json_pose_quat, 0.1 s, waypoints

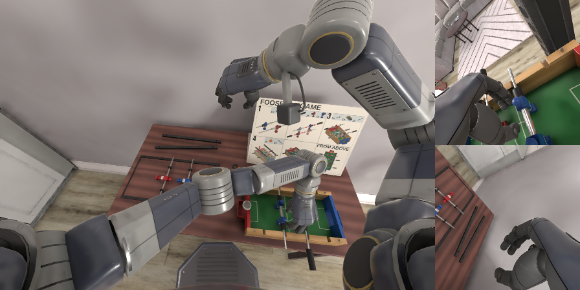R 441 -53 437, 42 -11 -90, 25 97 0, 29, tips 15 25 125, 23 68 125, 6 68 125, -10 40 66, -21 39 59. L 254 -263 76, 5 -3 -100, 100 -2 5, 28, tips 15 -25 124, 23 -68 126, 7 -69 125, -9 -40 66, -22 -39 59. Base. Head 0 53. Camera 108 -3 703, 60 0 -80, 0 -100 0
{"right": {"position": [0.441, -0.053, 0.437], "rotation": [0.219, 0.124, 0.967, -0.026], "gripper": 0.029, "thumb": [0.015, 0.025, 0.125], "index": [0.023, 0.068, 0.125], "middle": [0.006, 0.068, 0.125], "ring": [-0.010, 0.040, 0.066], "little": [-0.021, 0.039, 0.059]}, "left": {"position": [0.254, -0.263, 0.076], "rotation": [0.029, 0.713, 0.700, 0.009], "gripper": 0.028, "thumb": [0.015, -0.025, 0.124], "index": [0.023, -0.068, 0.126], "middle": [0.007, -0.069, 0.125], "ring": [-0.009, -0.040, 0.066], "little": [-0.022, -0.039, 0.059]}, "base": [0.000, 0.000, 0.000], "head": [-0.002, 0.921]}

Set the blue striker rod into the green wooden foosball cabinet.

{"right": {"position": [0.440, -0.054, 0.437], "rotation": [0.219, 0.124, 0.967, -0.027], "index": [0.024, 0.069, 0.126], "middle": [0.006, 0.069, 0.125], "little": [-0.021, 0.039, 0.060]}, "left": {"position": [0.254, -0.263, 0.080], "gripper": 0.029, "thumb": [0.015, -0.025, 0.125], "index": [0.023, -0.069, 0.125], "ring": [-0.010, -0.040, 0.065], "little": [-0.021, -0.038, 0.058]}, "head": [-0.013, 0.916]}
